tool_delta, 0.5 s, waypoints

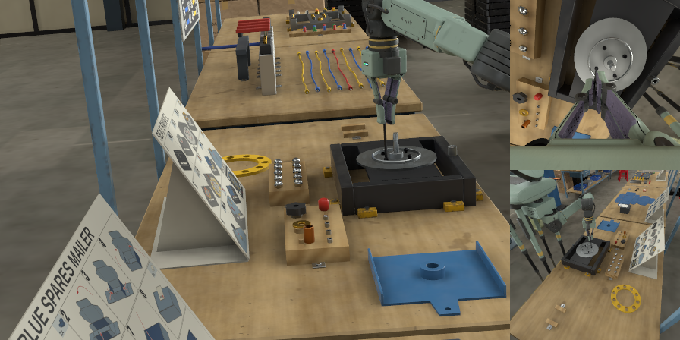R 249 440 1759, -3 100 0, 94 3 33, 4. Base. Camera 614, -3 29 96, 100 9 0

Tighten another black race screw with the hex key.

R502499500500503635496
